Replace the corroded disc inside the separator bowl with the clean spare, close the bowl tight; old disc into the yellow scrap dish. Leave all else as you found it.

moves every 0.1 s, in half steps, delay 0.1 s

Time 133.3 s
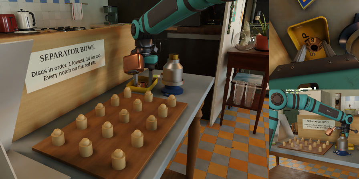C520 R506574463500600500592500461065

R501498499
R501496499
R501488499
R501474499
R503450497
R503426497501500501507
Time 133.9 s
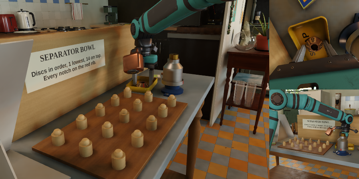C520 R506573463500600500592500461062

R503398497
R501380499500500500513
R501364499
R500358497501500499508
R501356496
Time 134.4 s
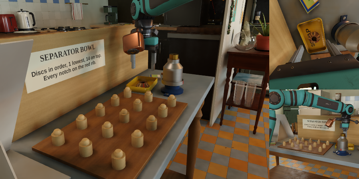C520 R506553463500600500592500461076

R501364496
R503392497500500500500
R501422499
R501456499
hold
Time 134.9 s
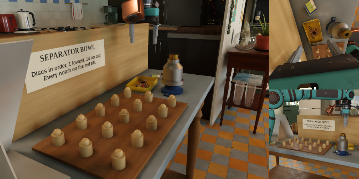C520 R506528463500600500592500461084

hold
hold
hold
hold
hold
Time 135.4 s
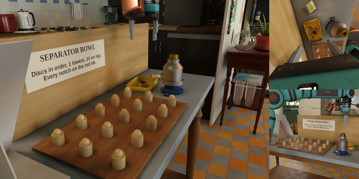C520 R506526463500600500592500461084

hold
hold
hold
hold
hold
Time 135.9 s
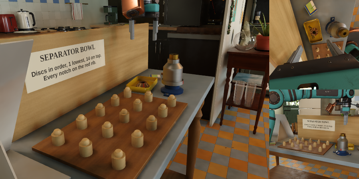C520 R506526463500600500592500461084

done
